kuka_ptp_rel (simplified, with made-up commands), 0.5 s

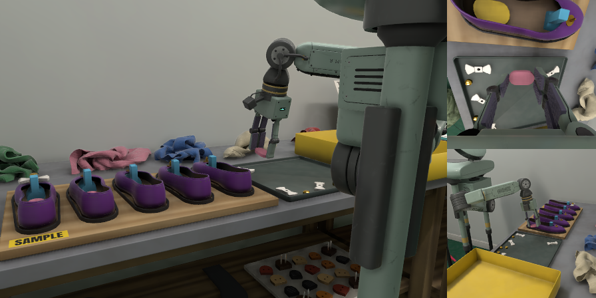R joints 78 109 -68 124 -72 87 -44, 632 -63 940, 24 0 -97, 97 8 24, 47. Torso joints 572. Base. Camera -140 474 1131, 86 -46 -21, -47 -88 1

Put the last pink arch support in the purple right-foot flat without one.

PTP_REL {A1 -14.16, A2 0.56, A3 2.36, A4 4.47, A5 -7.55, A6 1.36, A7 22.45}
GRIP(43.7)
